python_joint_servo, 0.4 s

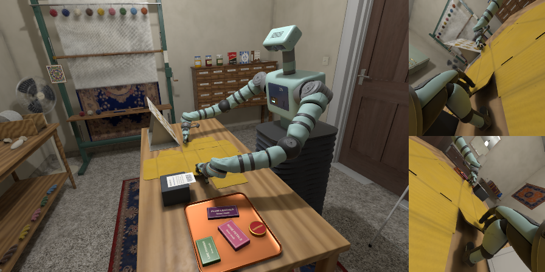R joints 51 35 -24 52 123 -75 -57, 620 -195 13, 12 34 -93, 33 87 36, 31, tips 13 9 91, 13 70 92, 5 36 63. L joints 53 38 -33 53 128 -69 -59, 619 184 12, 12 -33 -94, -32 88 -35, 31, tips 13 -9 91, 13 -70 91, 5 -37 62. Torso joints 211. Base. Camera 788 1000 576, -22 -90 -39, -96 26 -6
right.servo_j([0.887, 0.619, -0.425, 0.910, 2.152, -1.301, -0.995])
right.gripper.move(0.031)
right.move_thumb(0.013, 0.009, 0.091)
right.move_index(0.013, 0.070, 0.092)
right.move_middle(0.005, 0.036, 0.063)
left.servo_j([0.920, 0.664, -0.580, 0.932, 2.241, -1.205, -1.026])
left.gripper.move(0.031)
left.move_thumb(0.013, -0.009, 0.091)
left.move_index(0.013, -0.070, 0.091)
left.move_middle(0.005, -0.037, 0.062)
torso.move(0.211)
base.move(0.000, 0.000, 0.000)

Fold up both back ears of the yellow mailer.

right.servo_j([0.890, 0.590, -0.445, 0.940, 2.107, -1.252, -0.969])
right.move_thumb(0.013, 0.010, 0.091)
right.move_index(0.012, 0.070, 0.092)
left.servo_j([0.938, 0.647, -0.633, 0.950, 2.228, -1.142, -1.014])
left.gripper.move(0.032)
left.move_index(0.012, -0.070, 0.091)
